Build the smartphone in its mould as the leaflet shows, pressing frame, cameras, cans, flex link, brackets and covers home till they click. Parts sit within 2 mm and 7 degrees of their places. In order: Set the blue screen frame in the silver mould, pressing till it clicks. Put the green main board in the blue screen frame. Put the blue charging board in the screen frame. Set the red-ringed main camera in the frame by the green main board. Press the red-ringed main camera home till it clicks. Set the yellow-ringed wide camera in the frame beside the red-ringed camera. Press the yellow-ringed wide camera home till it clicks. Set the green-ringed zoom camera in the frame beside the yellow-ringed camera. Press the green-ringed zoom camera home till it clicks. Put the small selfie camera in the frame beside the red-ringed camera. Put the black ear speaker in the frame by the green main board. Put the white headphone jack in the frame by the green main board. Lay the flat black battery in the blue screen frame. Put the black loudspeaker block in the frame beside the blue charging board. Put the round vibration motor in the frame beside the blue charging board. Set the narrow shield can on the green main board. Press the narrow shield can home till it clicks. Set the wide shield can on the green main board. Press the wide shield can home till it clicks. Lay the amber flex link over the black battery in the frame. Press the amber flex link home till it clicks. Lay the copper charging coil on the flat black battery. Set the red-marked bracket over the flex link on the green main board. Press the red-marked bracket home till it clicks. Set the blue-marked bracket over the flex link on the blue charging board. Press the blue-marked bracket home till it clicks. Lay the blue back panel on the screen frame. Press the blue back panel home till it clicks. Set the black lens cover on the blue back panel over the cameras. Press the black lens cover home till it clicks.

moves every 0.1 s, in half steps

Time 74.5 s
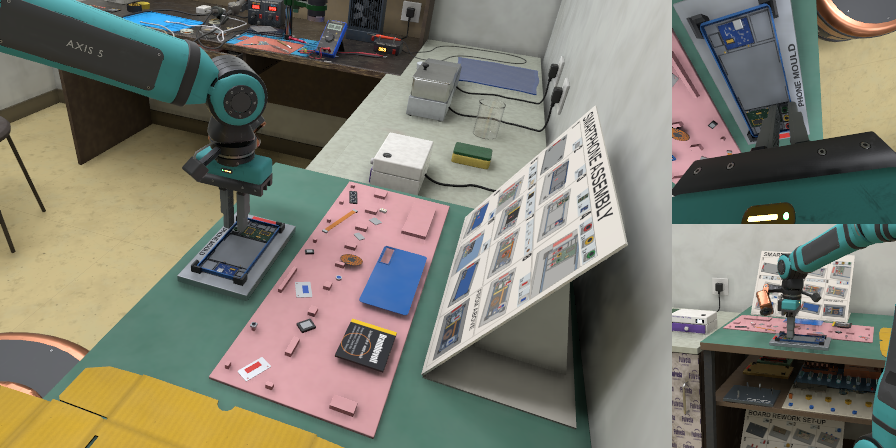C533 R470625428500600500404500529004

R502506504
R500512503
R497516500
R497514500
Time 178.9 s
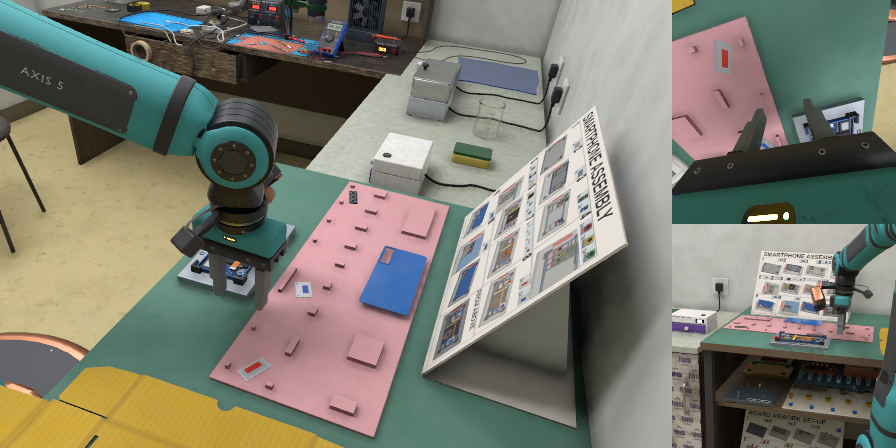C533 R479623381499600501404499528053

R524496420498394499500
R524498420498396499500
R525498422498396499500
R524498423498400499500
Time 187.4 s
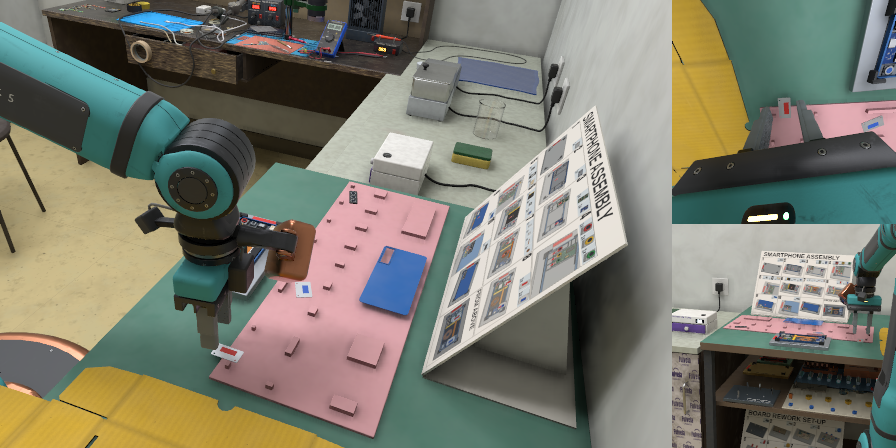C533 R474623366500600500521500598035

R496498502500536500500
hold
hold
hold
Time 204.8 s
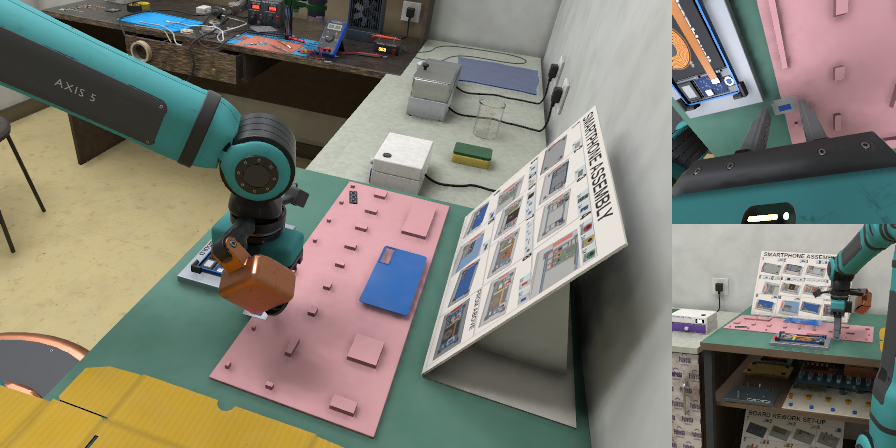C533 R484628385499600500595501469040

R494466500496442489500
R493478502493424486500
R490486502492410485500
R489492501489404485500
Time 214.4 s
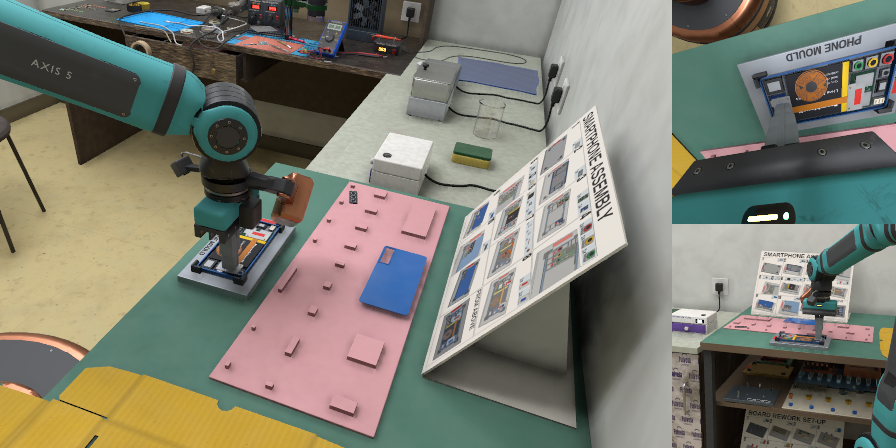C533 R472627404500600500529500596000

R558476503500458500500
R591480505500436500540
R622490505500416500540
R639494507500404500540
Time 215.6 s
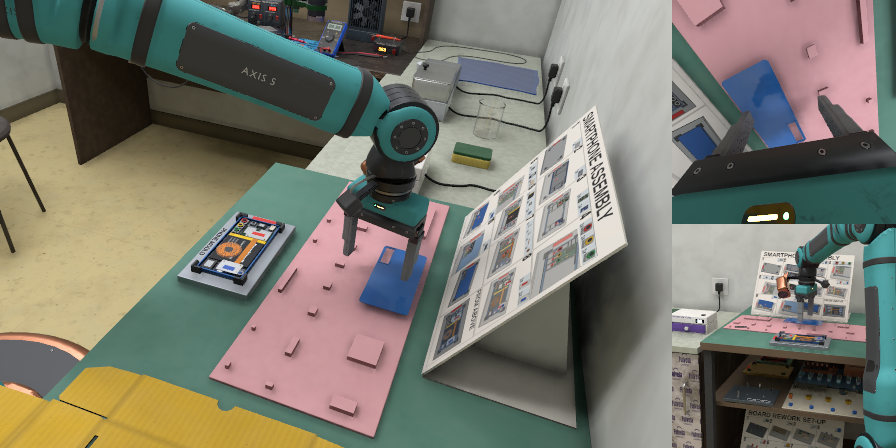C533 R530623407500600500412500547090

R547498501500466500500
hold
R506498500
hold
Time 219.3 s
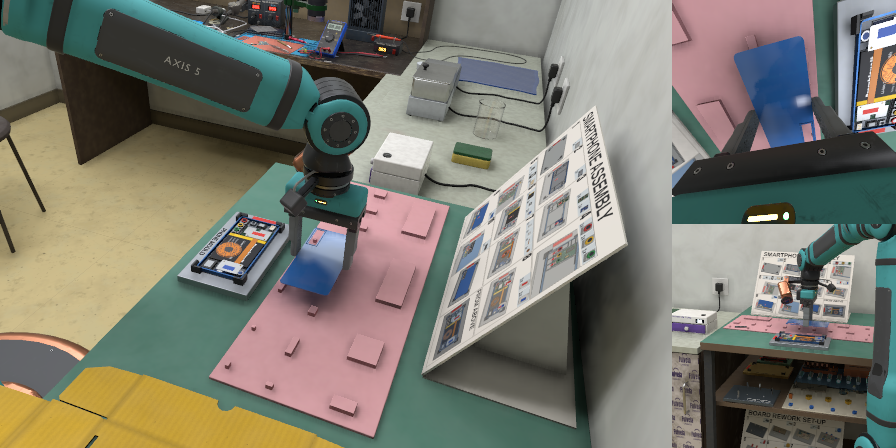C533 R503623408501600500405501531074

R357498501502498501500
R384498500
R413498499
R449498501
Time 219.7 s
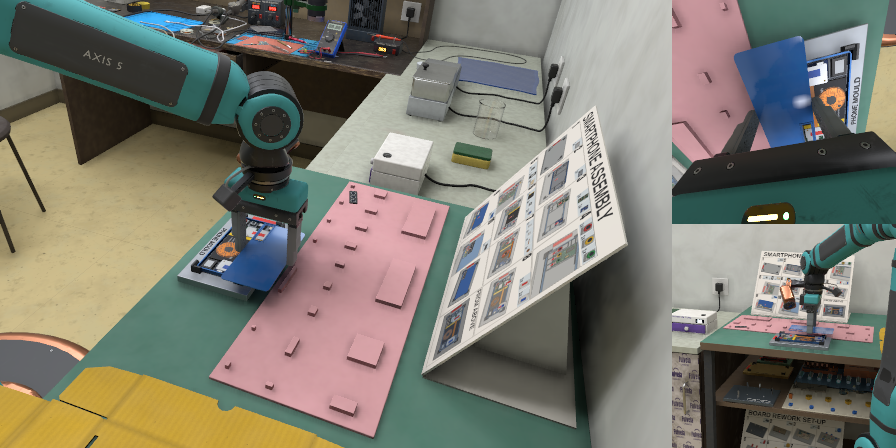C533 R483623408501600501405500530074

R473498501
hold
hold
hold
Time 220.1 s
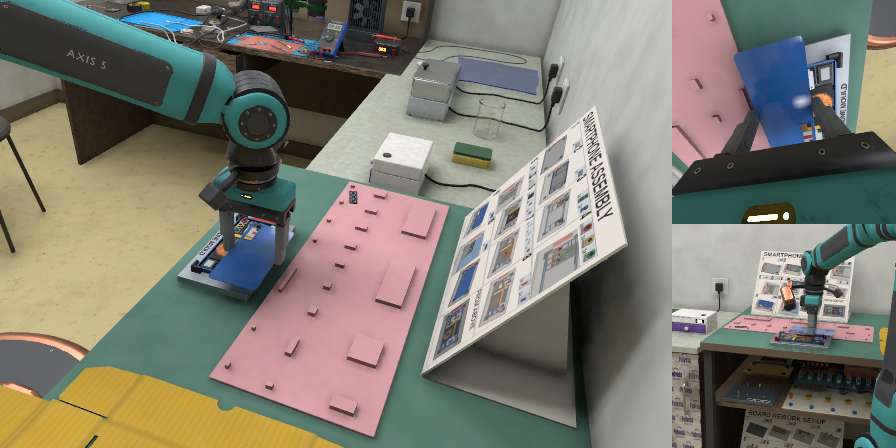C533 R480623408500600501405500530074

hold
R498498499500498500500
hold
hold
R500496500500500500500
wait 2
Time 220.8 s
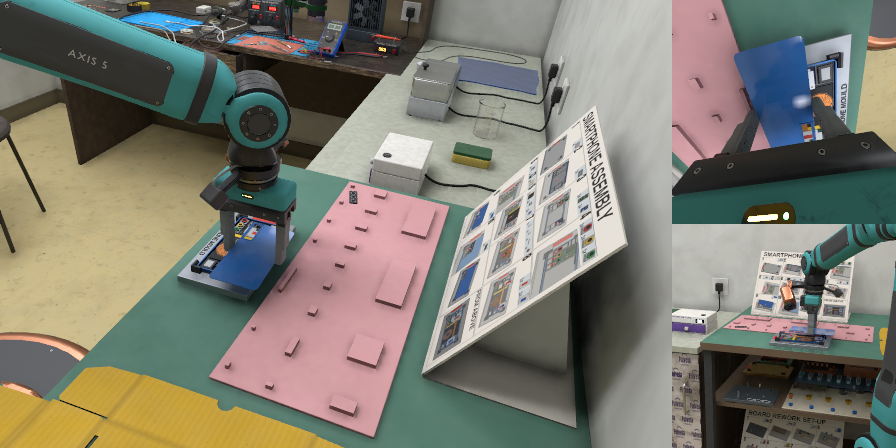C533 R480623408500600501404500529074

R497498500
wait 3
R492498509
R484500518
R473502537
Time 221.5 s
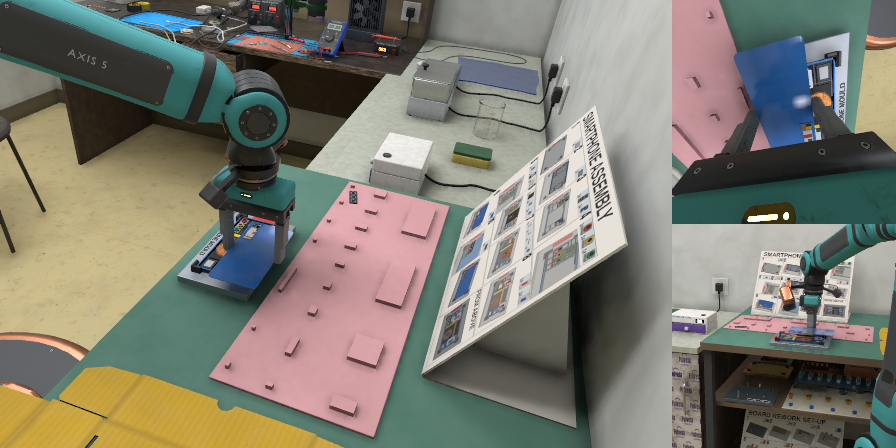C533 R480623409500600501404500529074

R465506549
R464506551
R468508544
R478506529
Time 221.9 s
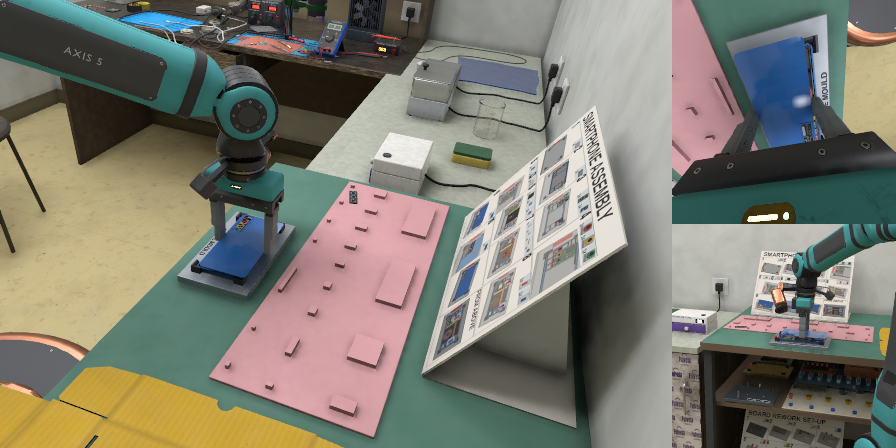C533 R475625417500600500404500529074

R488508514
R495508506
R497508500
hold
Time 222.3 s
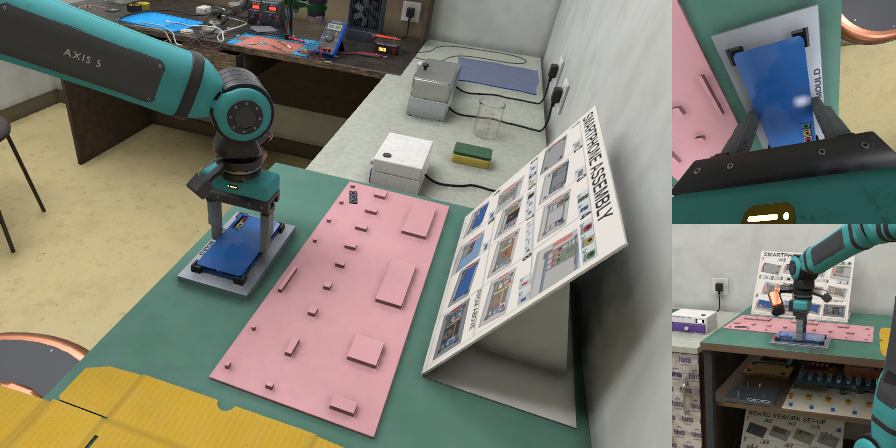C533 R473626419500600500404500529074

hold
hold
hold
R498498499500502500504
hold
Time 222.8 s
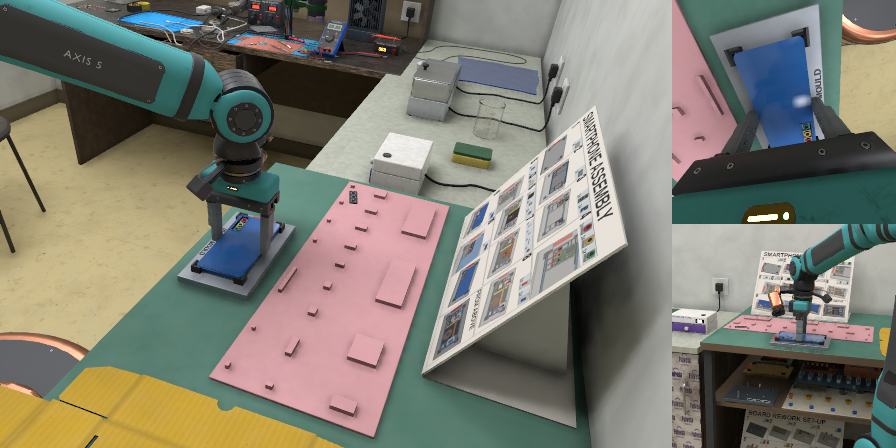C533 R473627419500600501404500529078

R498496499
R497492500500500500500
R497490500
R497488500
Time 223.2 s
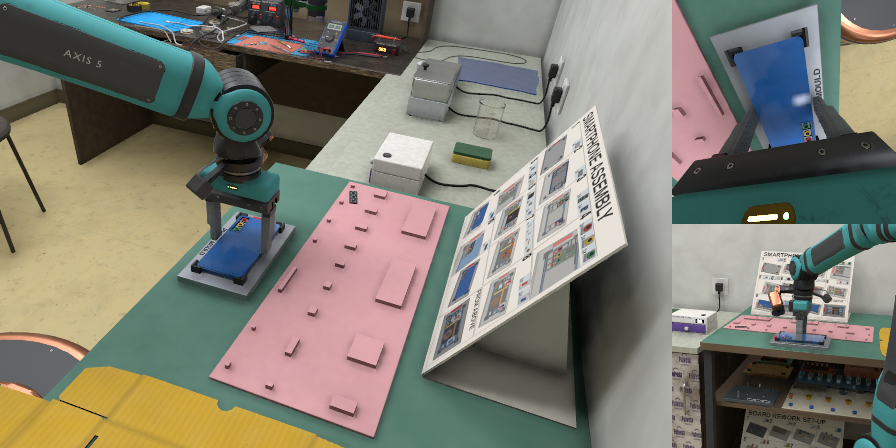C533 R473626418500600501405499530078

R498488499
hold
hold
hold
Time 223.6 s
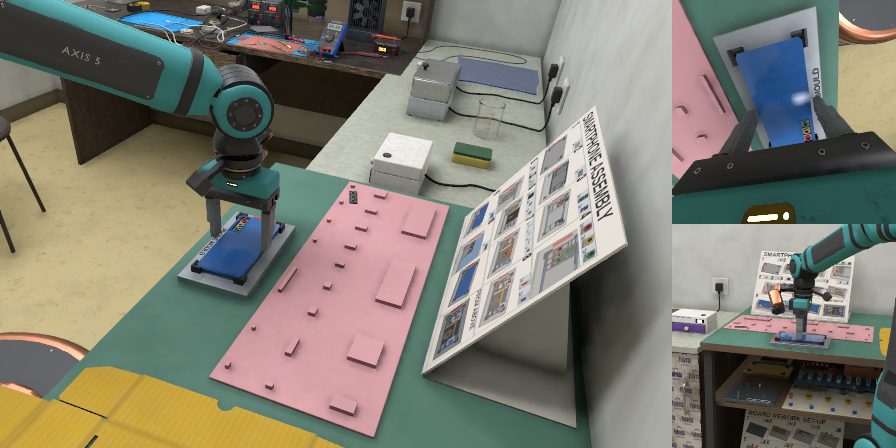C533 R473625418500600501405499530078

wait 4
R497500500500500500460
R497502500498500499460
R498502499498500499460
R498500499498500499460
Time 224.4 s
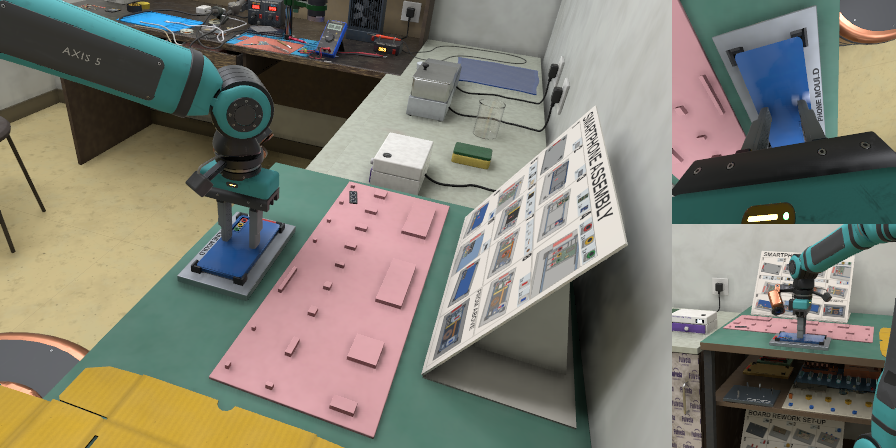C533 R473626418500600500405500530038

R498498499500500500462
hold
R498502499
R498508499
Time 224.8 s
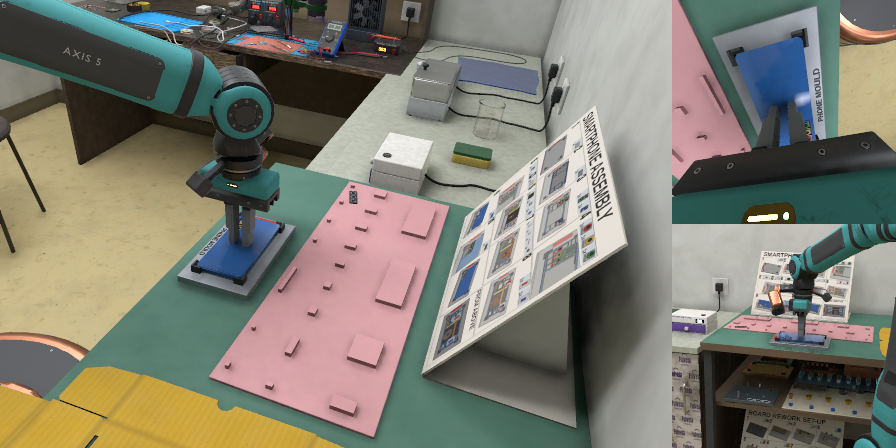C533 R473626418500600500405500530002

R497516500
R497520500
R497524500
R497528500
hold
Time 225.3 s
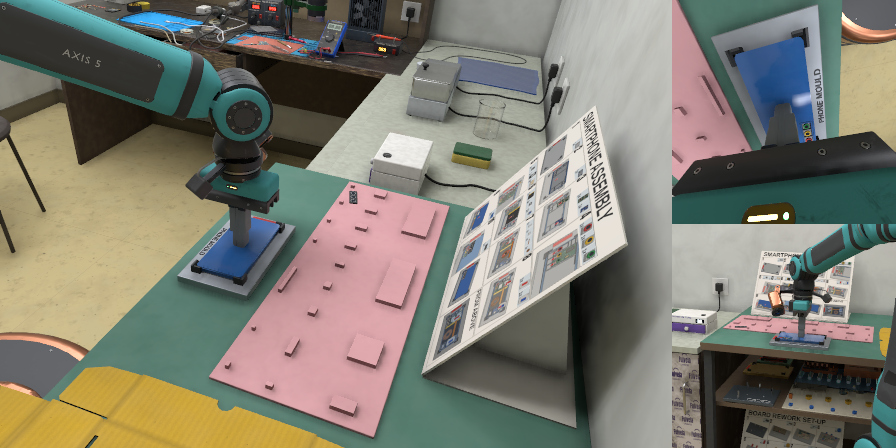C533 R473626418500600500405500530000

hold
R497528500
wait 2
R497532500
R497534500
R497536500
R497536500
R497538500
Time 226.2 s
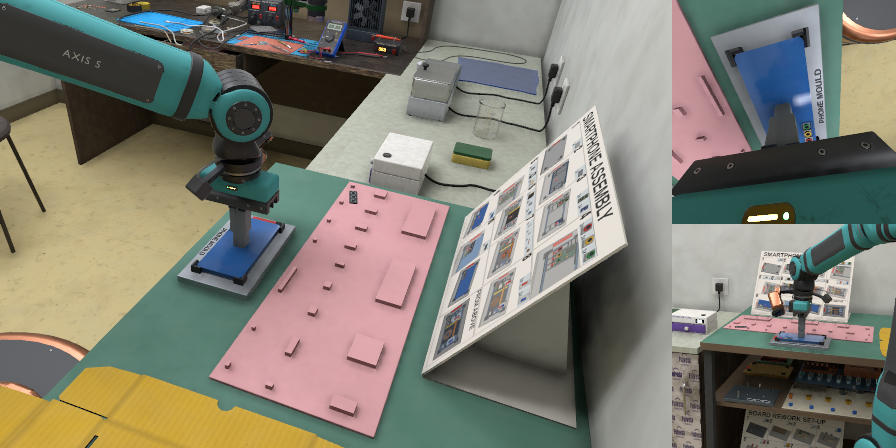C533 R474627418501600500405501530000

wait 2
R497514500
R499494502
R503484505500510500500
R511478515500524500500
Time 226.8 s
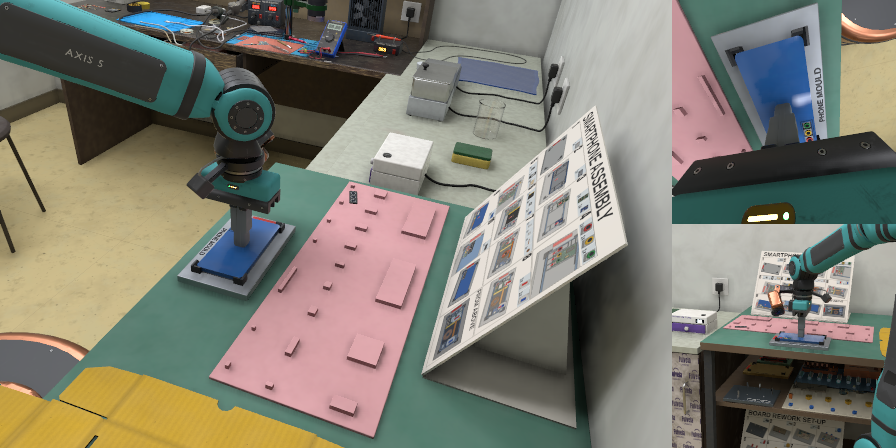C533 R474626419500600500405500531000

R524478531500548500500
R537482545500570500531
R551490557500590500500
R559494567500602500500
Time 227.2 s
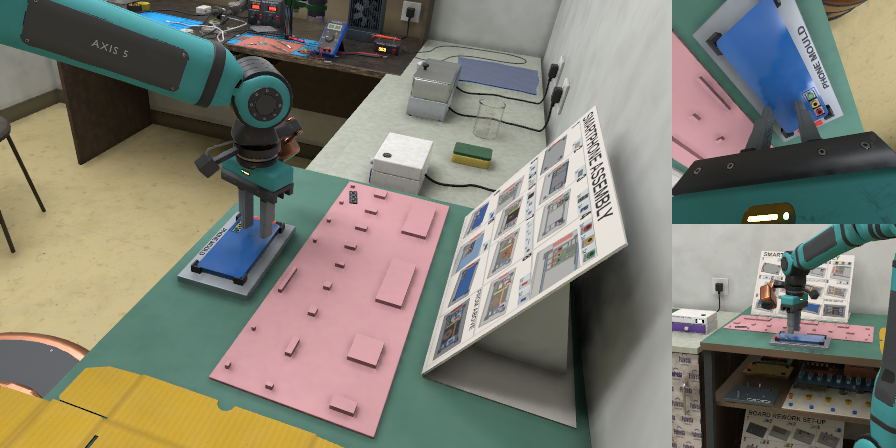C533 R480624426500600500423500564031

R560496568501608498500
R562498569501610498500
R562498569501612498500
R562498569500612500500
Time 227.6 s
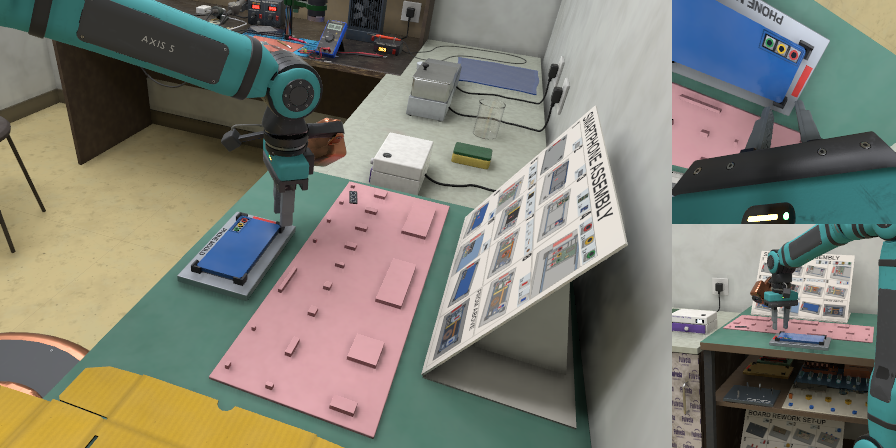C533 R490624437500600500473500596031

R562496569500612500500
R563496570500610500500
R563496570500612497500
R563498570500612497500
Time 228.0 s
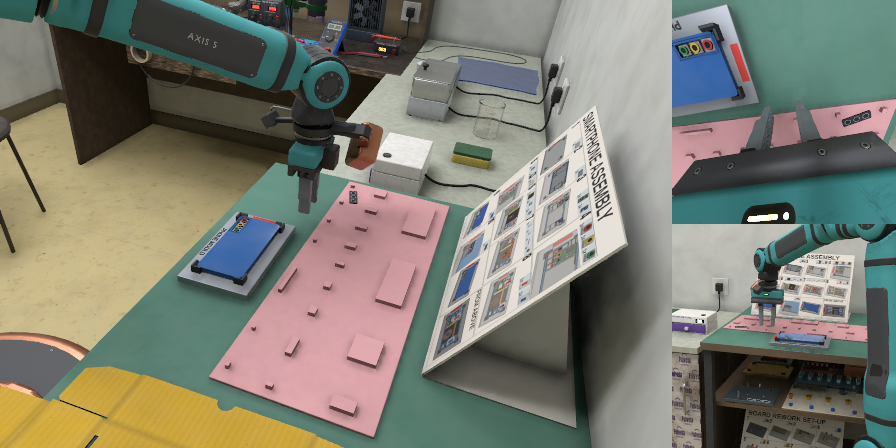C533 R499623446499600500525500597031

R562498569498612499500
R562498569500610500500
R563496568500610500500
R562496569501610498500
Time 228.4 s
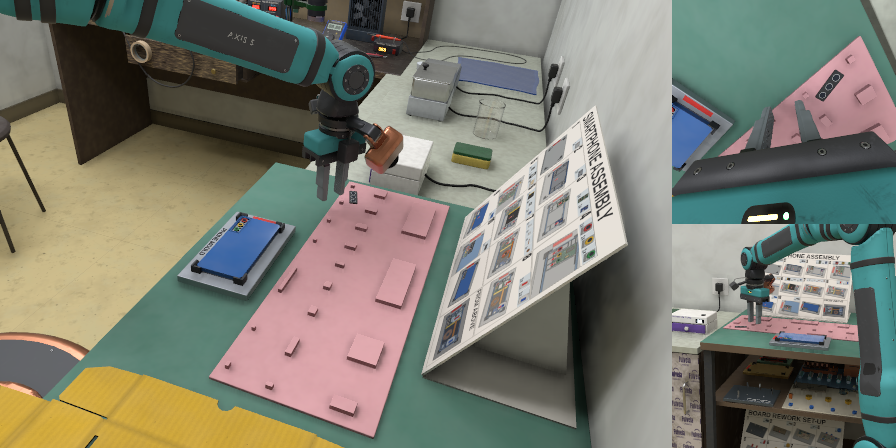C533 R510623459500600500580501560031

R560496568501608498500
R556498564501602498500
R546498550500584500500
R534498537500564500500
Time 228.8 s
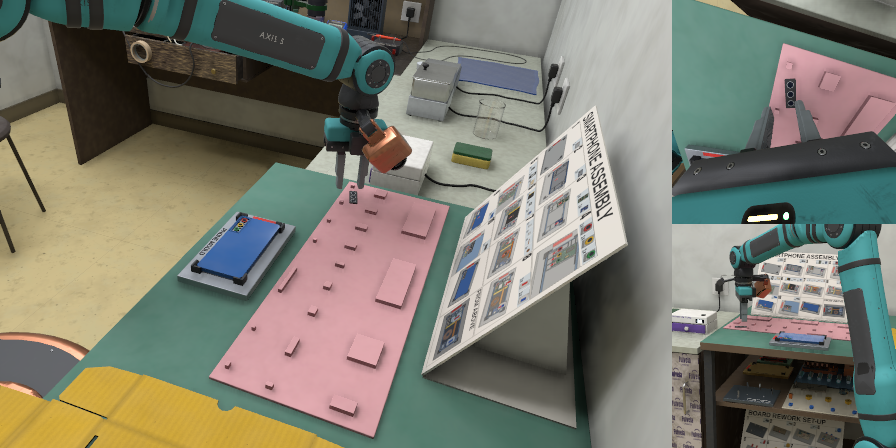C533 R519623468500600500599500511031

R519498521500538500500
hold
R502496504
hold
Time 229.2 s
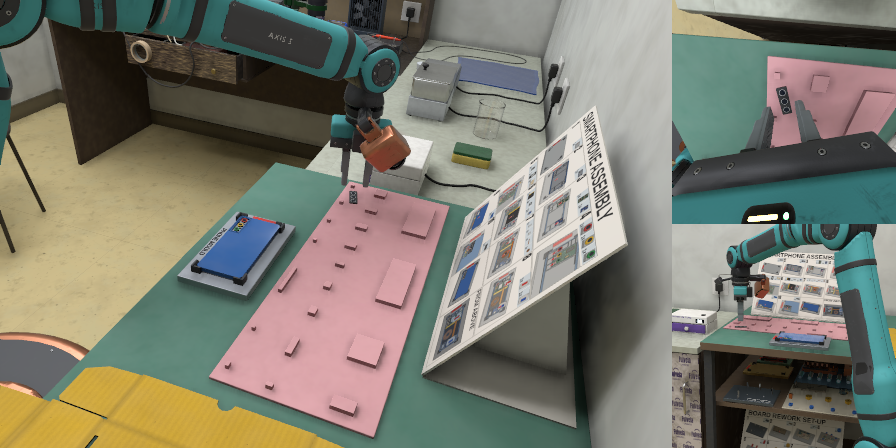C533 R521623470500600500600500499031

hold
hold
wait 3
R497508497500500500490
R497518497
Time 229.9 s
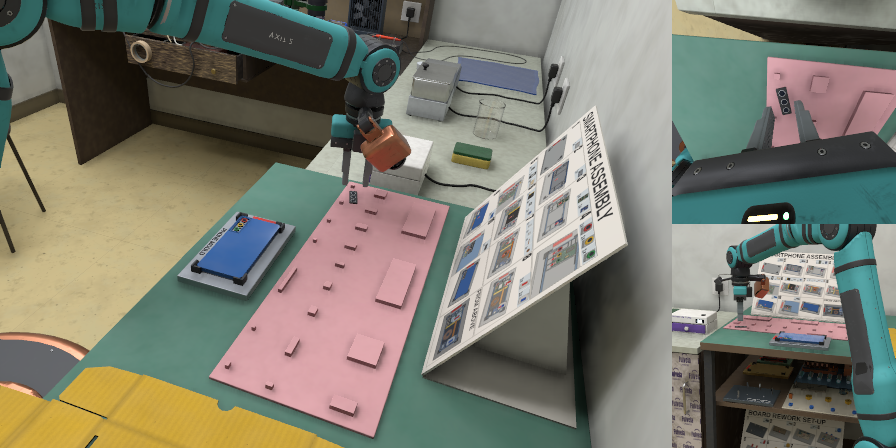C533 R521624471500600500600500499021

R498532496
R498538496
R498536496
R498526499
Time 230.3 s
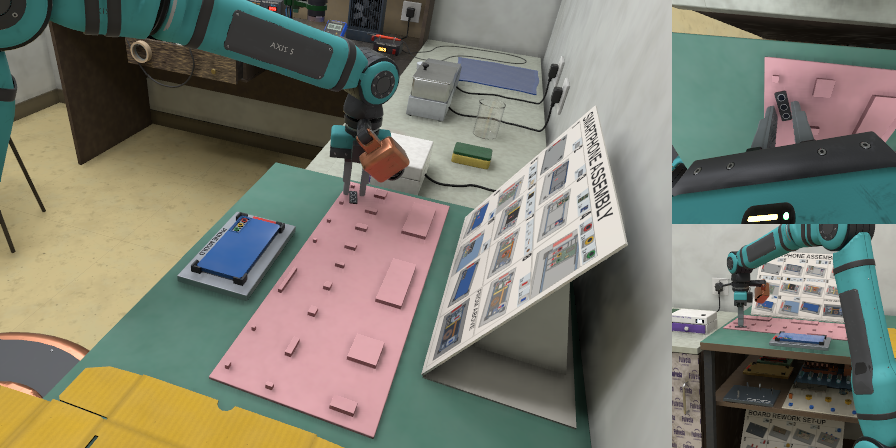C533 R521629470500600500600500499021

hold
hold
hold
R497498500500502500492
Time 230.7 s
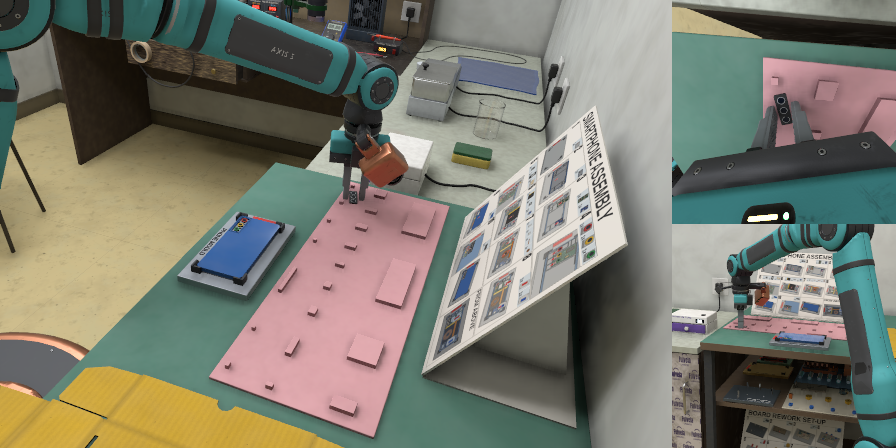C533 R521631470500600500600500499021

hold
hold
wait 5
R498490499
R497480497
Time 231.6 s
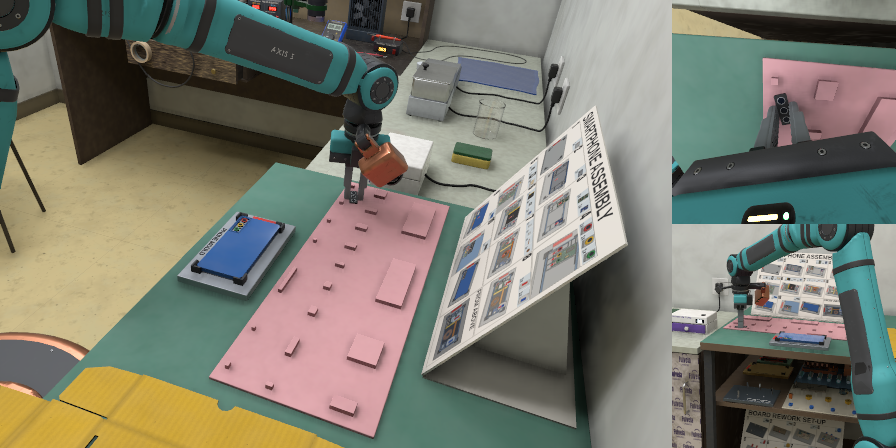C533 R521631470500600500600500498016

R487464491
R474454481501504498500
R449456461501508498500
R423466442500512500500
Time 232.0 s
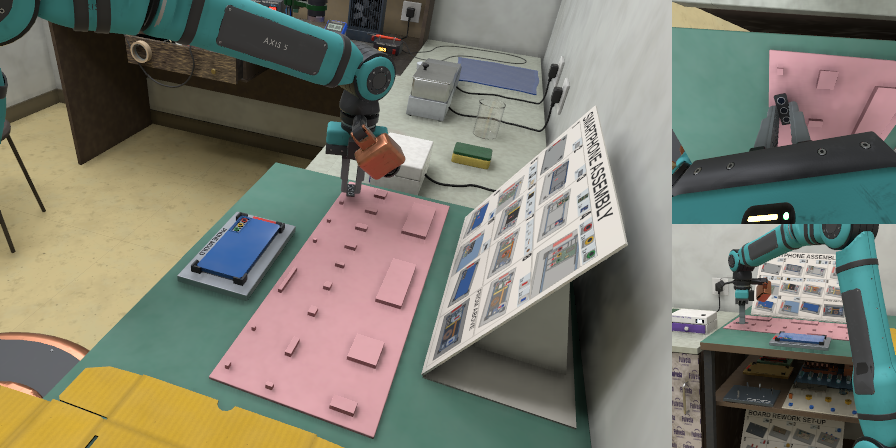C533 R518626468500600500600500496016

R398480425500516500500
R382488414500518500500
R374494407500520500500
R371496405500520500500
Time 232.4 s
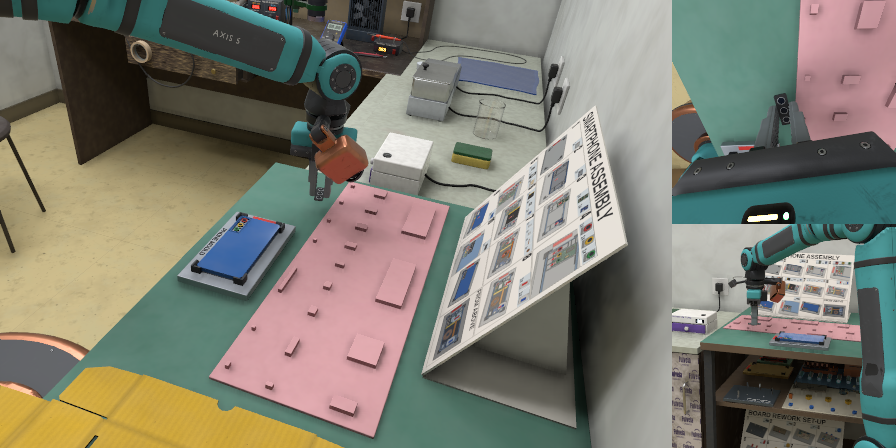C533 R502623456500600500599500487016

R371498405500520500500
R371498405499520502500
R379500411499520502500
R392504420499518502500
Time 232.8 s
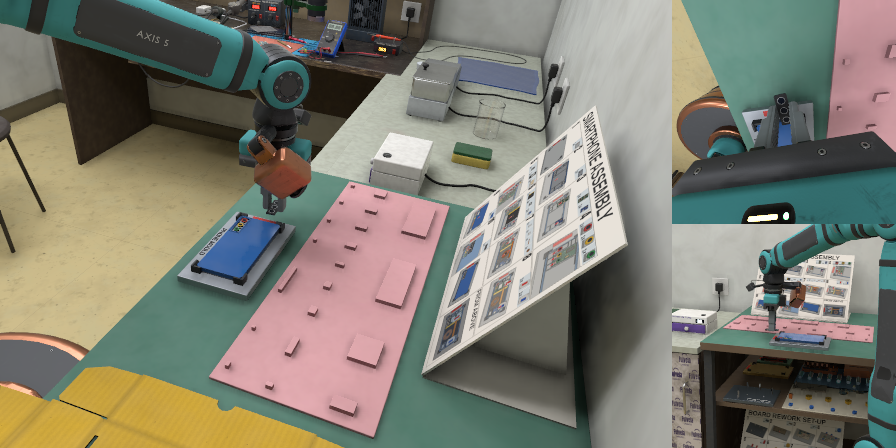C533 R484623443500600500597500478016

R418508439499514502500
R446508459
R470506477
R485502490
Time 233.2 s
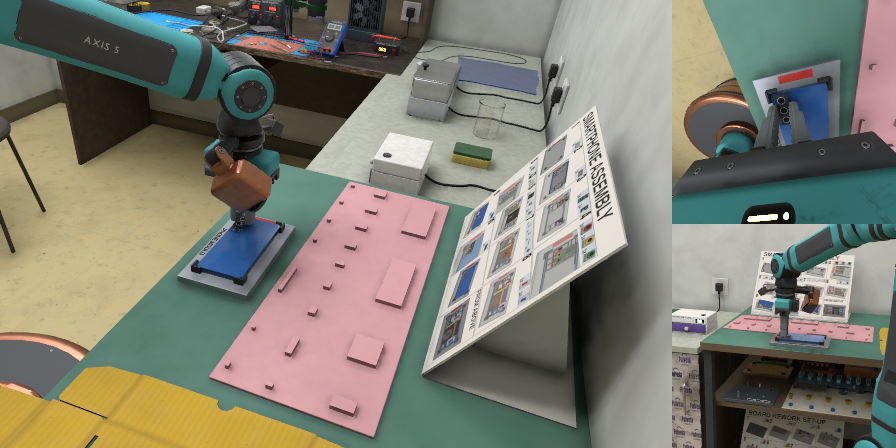C533 R472625433500600500596500470016

hold
hold
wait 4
R498500499
R498502499
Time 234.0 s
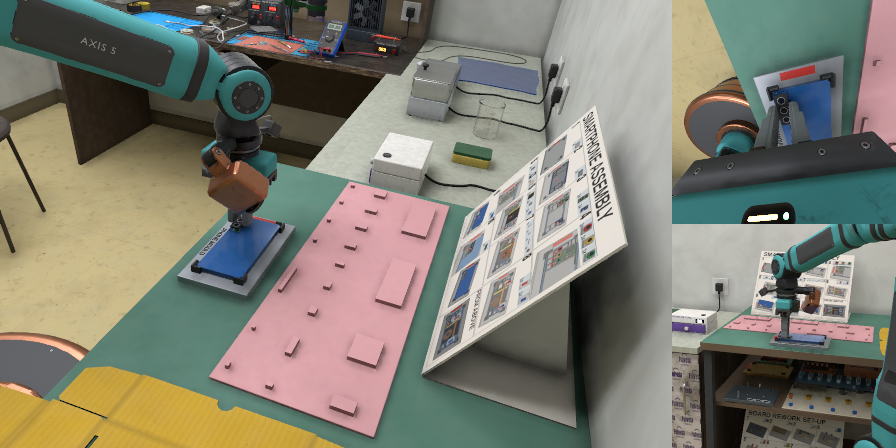C533 R471625433499600500596500470016

R498504499
R498504499
hold
hold
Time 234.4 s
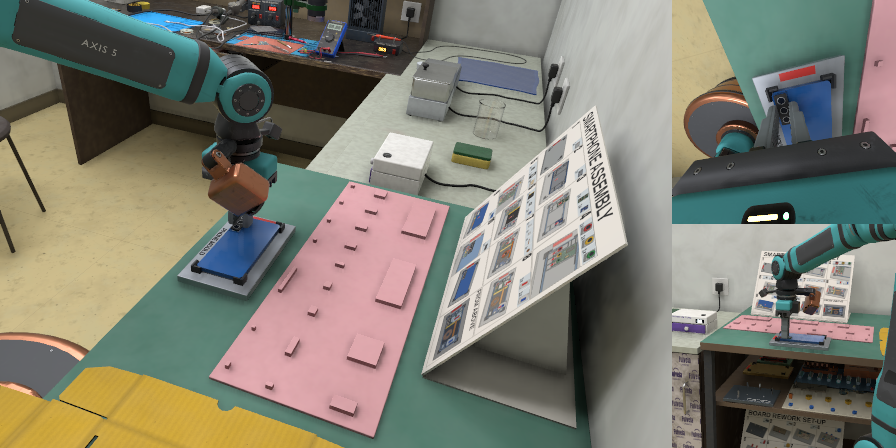C533 R471626433499600500596500470016

hold
hold
R498498499501500498503
hold
hold
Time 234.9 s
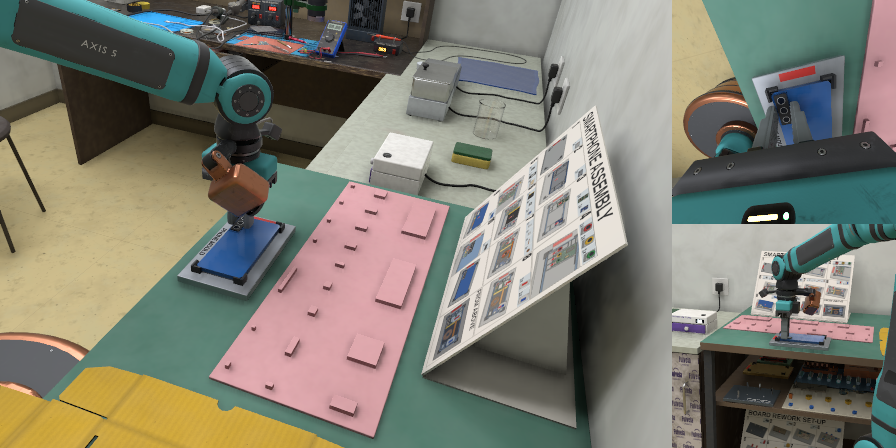C533 R471626433500600500596500470019

R498494499
R498492499
R497488500
hold
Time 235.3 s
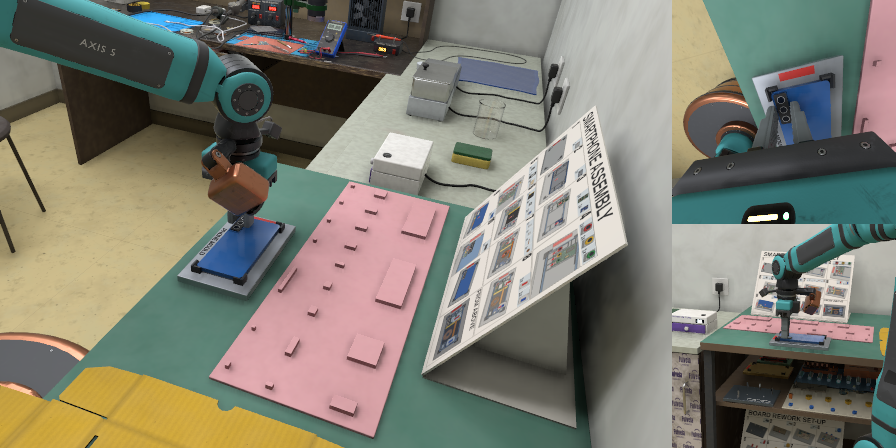C533 R471626432500600500596500470019

R497492500
hold
R498496499
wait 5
R498498499500500500481
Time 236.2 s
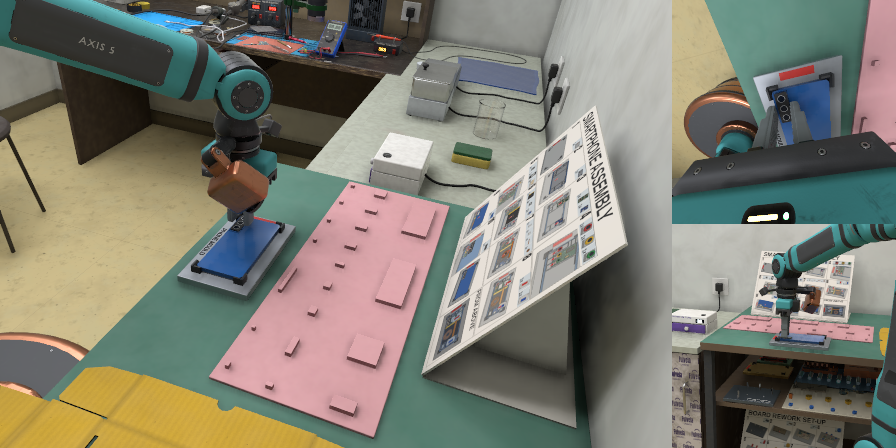C533 R471625433500600500596500470019

R500500497
R500502497
R500506497
R498512499
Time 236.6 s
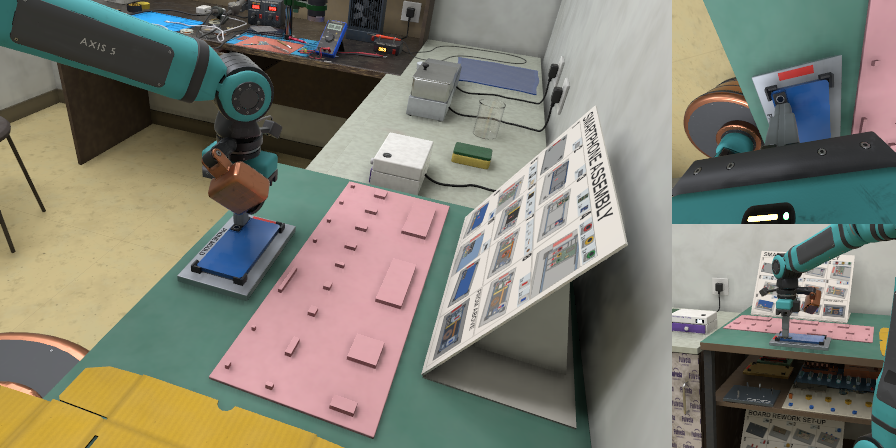C533 R471625432500600500596500470000

R498516499
R497516500
R497518500
R497518500
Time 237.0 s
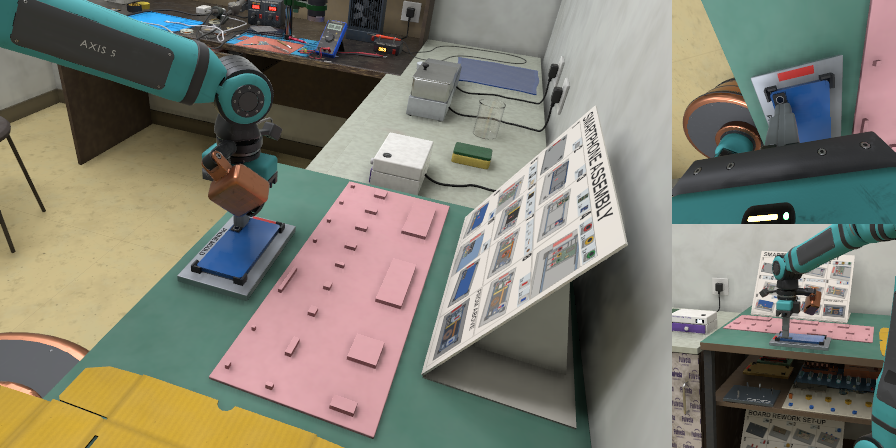C533 R471626432500600500596500470000

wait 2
R497508500
R497496500
R490470502
R479440506
R457404513
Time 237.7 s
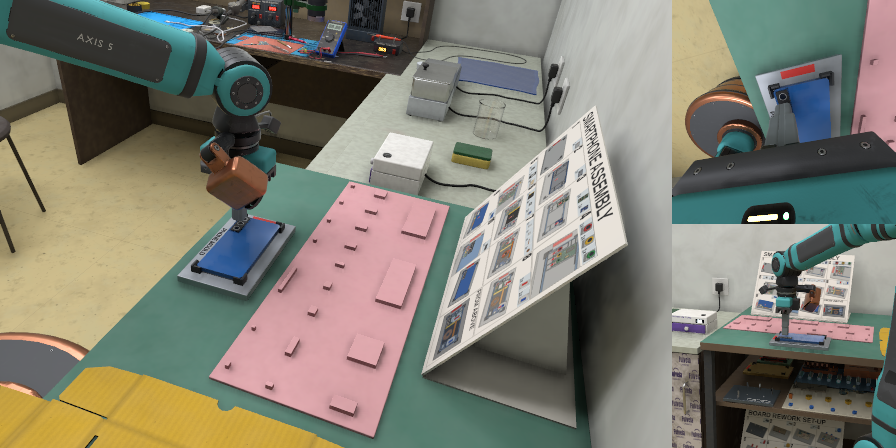C533 R470622433500600500596500470000

R439384519500500500540
R428376522500500500540
R427382524500500500540
R435402520500500500528
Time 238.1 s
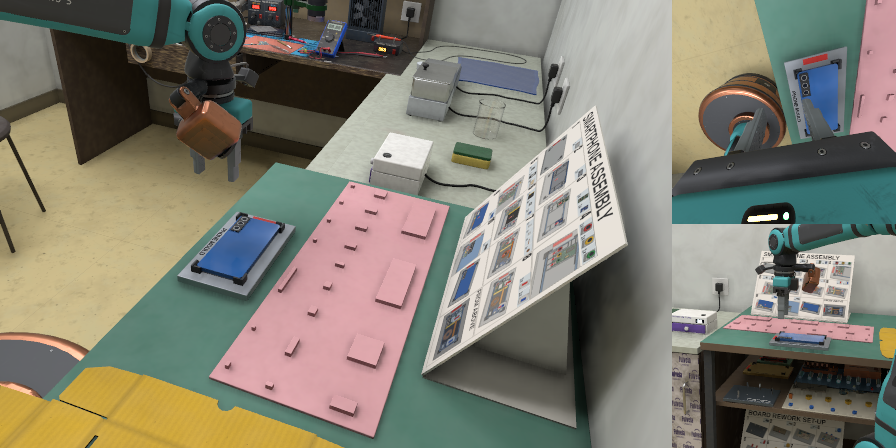C533 R460603436500600500595500470059

R450426515
R469456508
hold
R493490502
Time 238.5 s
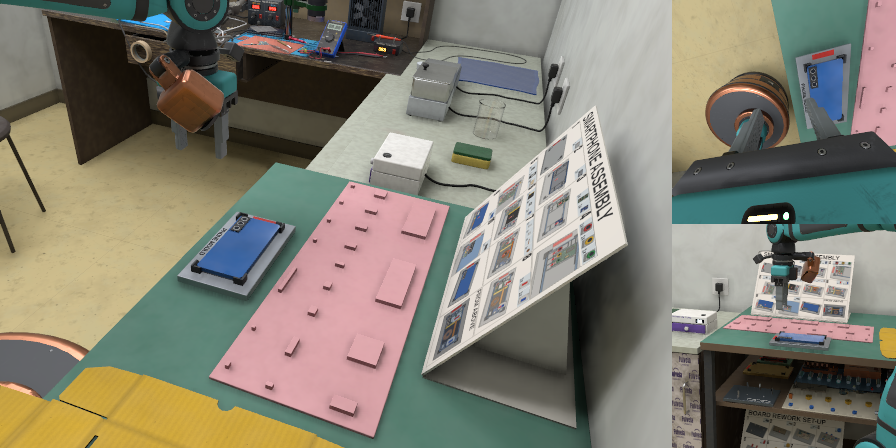C533 R455596438500600500595500470060

hold
hold
hold
hold
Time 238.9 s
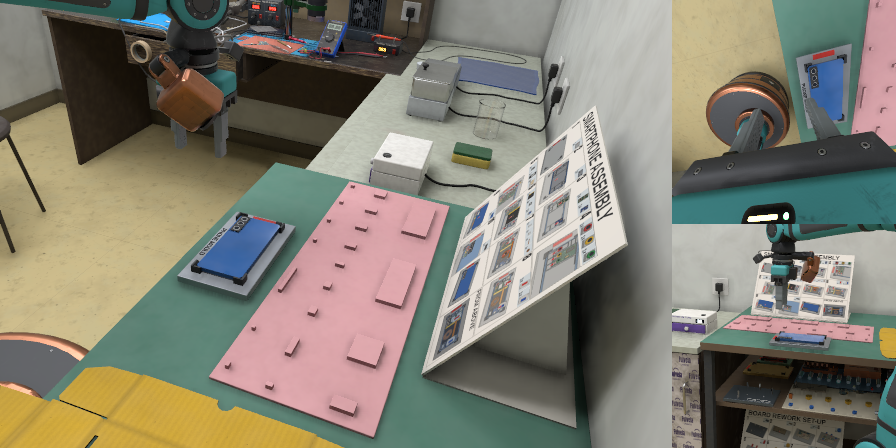C533 R455596438500600500595500470060

hold
hold
hold
hold
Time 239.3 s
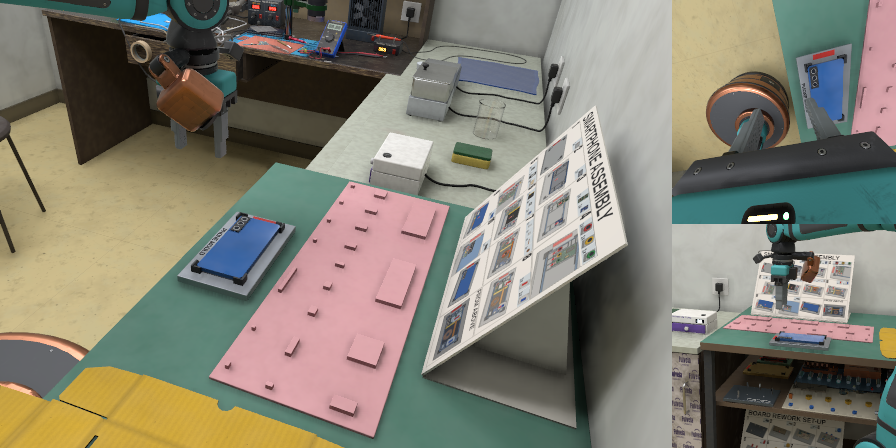C533 R455596438500600500595500470060

done
